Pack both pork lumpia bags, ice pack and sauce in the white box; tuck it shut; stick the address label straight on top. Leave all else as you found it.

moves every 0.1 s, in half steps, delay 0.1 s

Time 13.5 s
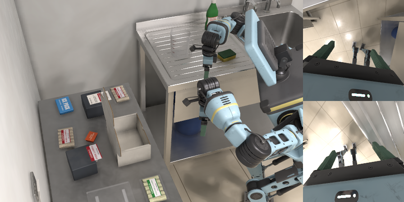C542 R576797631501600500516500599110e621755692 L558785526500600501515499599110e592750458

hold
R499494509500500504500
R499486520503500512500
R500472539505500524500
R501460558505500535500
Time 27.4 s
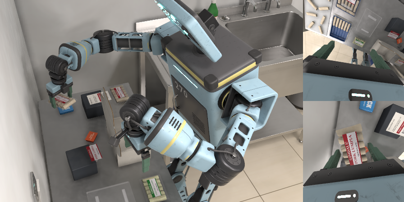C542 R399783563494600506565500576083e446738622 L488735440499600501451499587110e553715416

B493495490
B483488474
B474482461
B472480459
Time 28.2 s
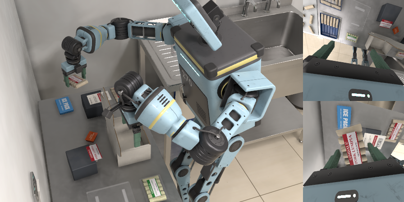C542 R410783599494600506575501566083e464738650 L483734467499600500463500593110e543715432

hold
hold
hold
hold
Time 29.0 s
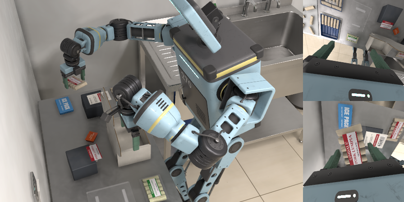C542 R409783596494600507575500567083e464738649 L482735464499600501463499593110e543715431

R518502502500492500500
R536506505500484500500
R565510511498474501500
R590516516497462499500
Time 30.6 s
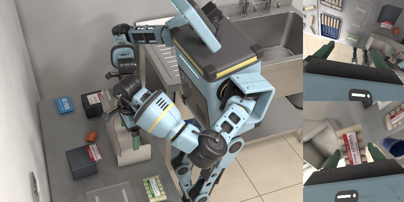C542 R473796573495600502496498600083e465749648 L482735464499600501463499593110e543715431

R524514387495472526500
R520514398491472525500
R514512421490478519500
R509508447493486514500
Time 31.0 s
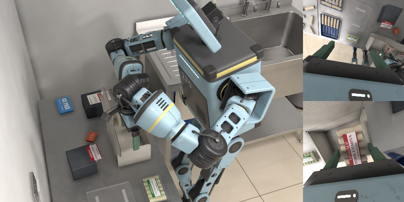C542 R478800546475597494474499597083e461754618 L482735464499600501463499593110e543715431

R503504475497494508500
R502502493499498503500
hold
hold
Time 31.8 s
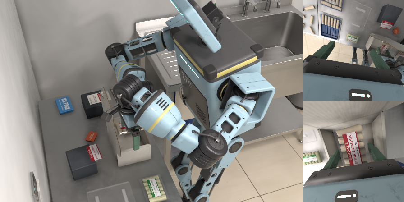C542 R475805540471595491469500595083e462756616 L482735464499600501463499593110e543715431

R490584496
R497584497
R502574499
R502560499
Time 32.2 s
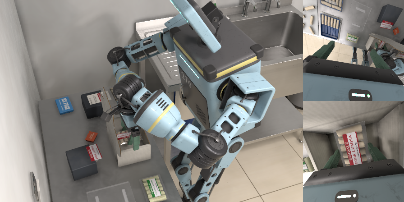C542 R473821540471595491469500595083e464762617 L482735464499600501463499593110e543715431

R500544500
R500530500500500500518
R501516502
hold
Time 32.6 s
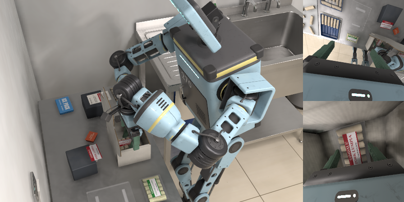C542 R473832540470595491469500595084e466767617 L482735464499600501463499593110e543715431

hold
hold
hold
R500480500
R500456500
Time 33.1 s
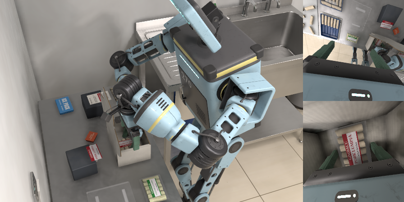C542 R473831540470595491469500595101e466766617 L482735464499600501463499593110e543715431

R500430500
R500410500500500500508
R498398507499504498500
R497400520500510496500
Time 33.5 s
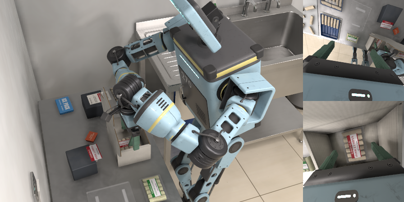C542 R473812540471595490470501595109e462758617 L482735464499600501463499593110e543715431

R494430554500528489500
R490462590500546485500
R488482610500554485500
R486488617502556484500
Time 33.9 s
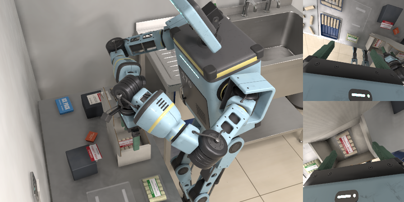C542 R472802554477597496494502600109e461754626 L482736464499600501463499593110e543715431

R486490622505558485500
R487486624508558488500
R487486625508558488500
R487492624506558489500
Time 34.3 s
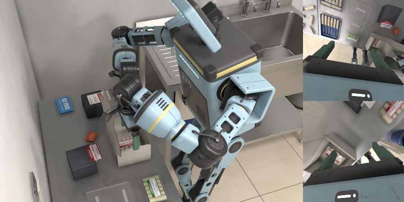C542 R469798584489599509542496591109e469749655 L482735464499600501463499593110e543715431

R486506622502558495500
R485524615497558499500
R486542611498554507500
R486554607503552514500
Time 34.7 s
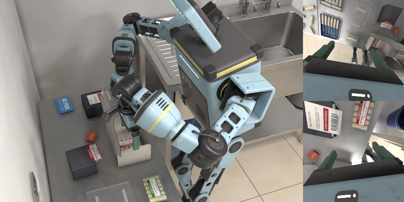C542 R466802607495599512573495568109e480745673 L482735464499600501463499593110e543715431

R489556603518544519500
R492550594530534522500
R493538569531524518500
R497526546524516512500
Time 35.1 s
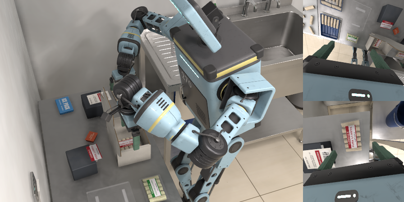C542 R464814630486594532591499541109e492743684 L482735464499600501463499593110e543715431

R498512522514508507500
hold
R502500499
hold
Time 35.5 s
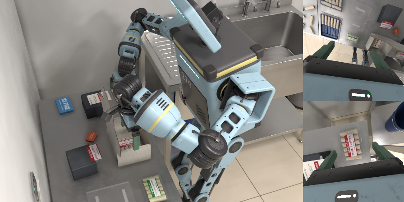C542 R464815633485591538593500537109e491744683 L482735464499600501463499593110e543715431

R500500500
hold
R498506501
R496520500
R491536499
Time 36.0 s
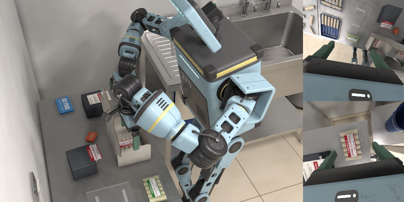C542 R464816633485591538593500538109e491744683 L482735464499600501463499593110e543715431

R486550501499502498500
R486556503
R489552504
R493542505
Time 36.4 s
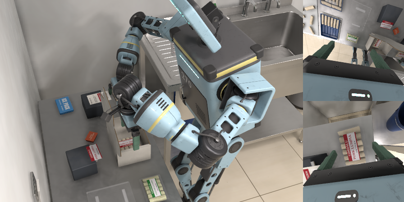C542 R461827633486592538593499537109e490748681 L482735464499600501463499593110e543715431

R496532506
R499520503
hold
hold
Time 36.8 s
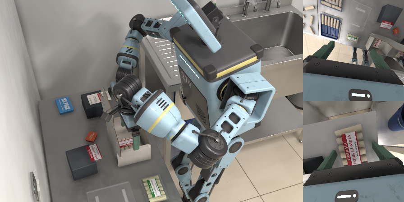C542 R460833634486592538593499537109e490751680 L482735464499600501463499593110e543715431

R500500500500500500472
hold
hold
hold
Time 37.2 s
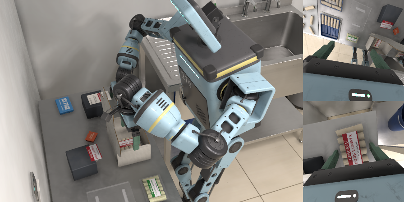C542 R460833634486592538593499537091e490751680 L482735464499600501463499593110e543715431

hold
hold
hold
R504482499500500500496
R510460494
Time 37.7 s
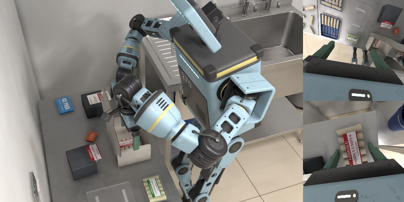C542 R460833634486592538593499537084e490751680 L482735464499600501463499593110e543715431

R515438483495498498505
R521426470491494493500
R524422445479488485500e496466506
R523424422469482476500
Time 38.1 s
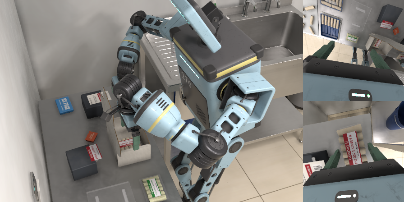C542 R464819629488594532592498540083e490744683 L482735464499600501463499593110e543715431

R521428406469474476500
R519434396476466482500
R515440391488460492500
R510446390499456503500
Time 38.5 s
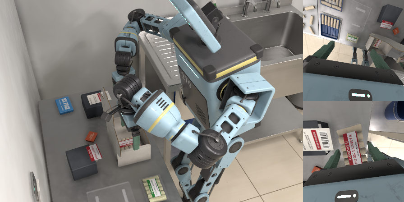C542 R468804608499599511580495559083e482745675 L482735464499600501463499593110e543715431

R508450389504454509500
R512456390504450511500e427500387
R519474396499446509500e442484396
R524494402495444504500e459494413
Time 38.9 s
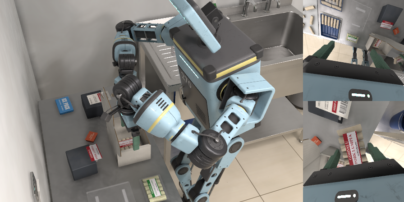C542 R471794584488599510554498584083e466746652 L482735464499600501463499593110e543715431

R527512412494444500500
R526516414493444503500
R524518413494444511500
R518518409495446519500
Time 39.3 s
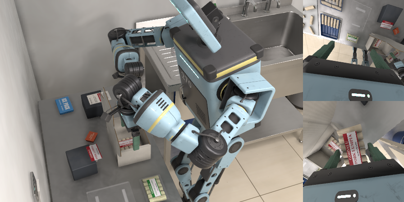C542 R476796564484599500513502599083e461750635 L482735464499600501463499593110e543715431

R510516410498450527500
R505514414499456530500
R501510431500466528500
R501506452501476519500
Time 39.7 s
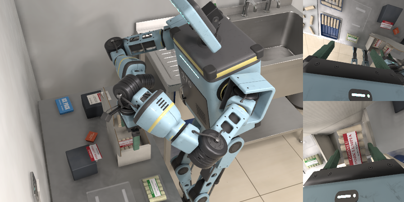C542 R478800547468594491480502598083e460751620 L482735464499600501463499593110e543715431

R499502477499488509500
hold
hold
hold
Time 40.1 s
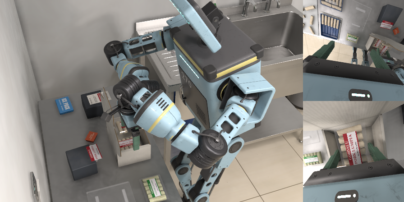C542 R478801541461591487469500595083e460750614 L482735464499600501463499593110e543715431

R490510497
R481524495
R481546495
R486562497
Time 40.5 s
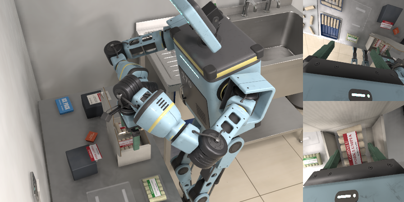C542 R475805540461591487469500595083e461752615 L482735464499600501463499593110e543715431

R491572499
R496570500
R500560500
R502544499
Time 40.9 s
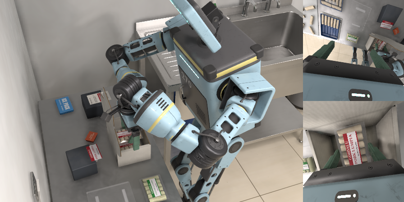C542 R474820540461591487469500595083e463759616 L482735464499600501463499593110e543715431

R502532499
R500524500500500500518
R500512500
hold
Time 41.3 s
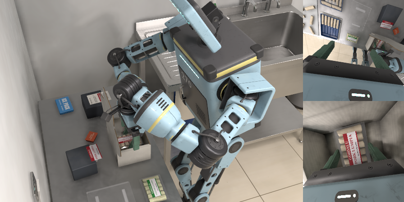C542 R474826540461591487469500595090e464762615 L482735464499600501463499593110e543715431

hold
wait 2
R500482500
R500458500
R500430500
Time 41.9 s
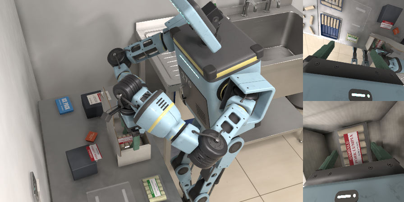C542 R474824540461591487469500595101e463760615 L482735464499600501463499593110e543715431

R500410504
R493406526503504497500
R485418553506508493495
R476448585508514488500
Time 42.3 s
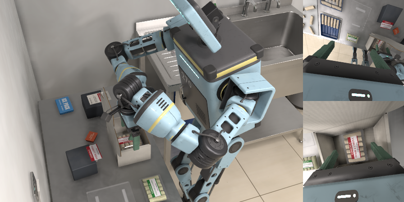C542 R473808542462592488470500595101e460752617 L482735464499600501463499593110e543715431

R468476609509520484500
R463490618510522483500
R461492619509524484500
R458492616507528484500
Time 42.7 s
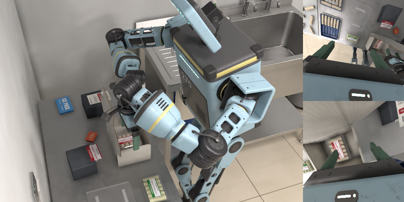C542 R467800564471596499483496598096e461745638 L482735464499600501463499593110e543715431

R455494615506530487500
R447496611503534490500
R442498609501538491500
R435498603499540492500
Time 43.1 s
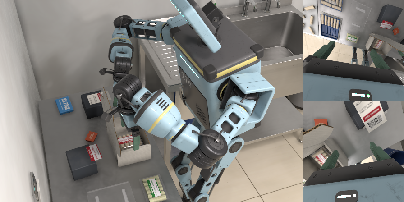C542 R457798589482598507505494600096e470741662 L482735464499600501463499593110e543715431

R428500595499542492500
R414502581501542491500
R403502564501540491500
R392502543501536491500
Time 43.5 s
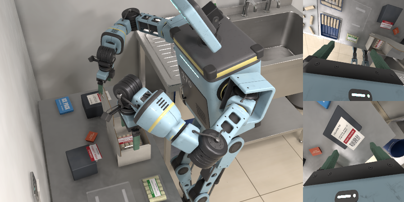C542 R438798612493599511539493592096e478738673 L482735464499600501463499593110e543715431

R386504526503534490500e460500449
R385510509504534494500
R385516498507534502500
R391530485511538513500
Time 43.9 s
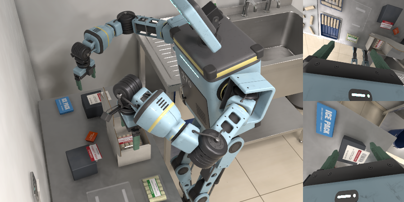C542 R414800617502599513562488578096e468739658 L482735464499600501463499593110e543715431

R395542475518544523500
R408550470523544530500
R424550466521540532500
R447542469518532529500
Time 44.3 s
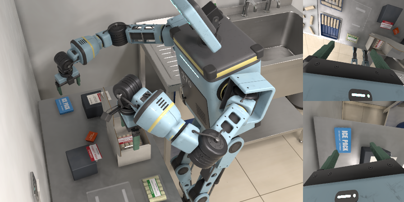C542 R393809613492596527584492553096e460744636 L482735464499600501463499593110e543715431

R465532477516522524500
R481516486510510515500
hold
R499500498
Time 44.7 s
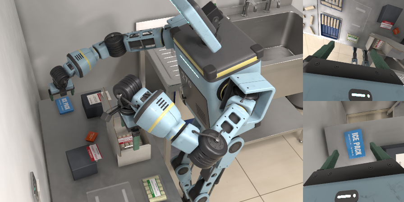C542 R386815609484591537592499540096e459747626 L482735464499600501463499593110e543715431

hold
hold
hold
R499500498
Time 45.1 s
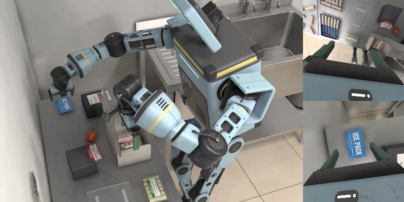C542 R386815609483591538591500541096e459747627 L482735464499600501463499593110e543715431

R499500498
hold
R499500498
hold
hold
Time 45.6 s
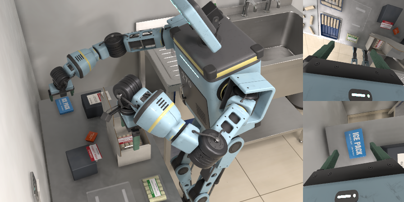C542 R386815609483591538591500541096e459747626 L482735464499600501463499593110e543715431

R500514504500502500500
R500530506
R500548511500502500500
R499558513498502501500
